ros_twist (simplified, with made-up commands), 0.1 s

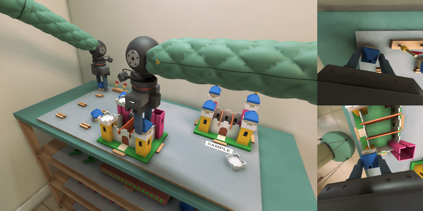R 599 76 136, -1 0 -100, 100 2 -1, 42. L 906 549 40, 0 0 -100, -22 -98 0, 53. Base. Camera 259 -134 441, 78 37 -51, 46 -89 5

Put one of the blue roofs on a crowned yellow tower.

right_twist: {linear: {x: 0.000, y: 0.002, z: 0.004}, angular: {x: 0.00, y: 0.05, z: 0.01}}
right_gripper: {position: 0.054}
left_twist: {linear: {x: -0.004, y: 0.001, z: -0.001}, angular: {x: -0.02, y: 0.01, z: 0.00}}
left_gripper: {position: 0.041}
cmd_vel: {linear: {x: 0.000, y: 0.000}, angular: {z: 0.00}}
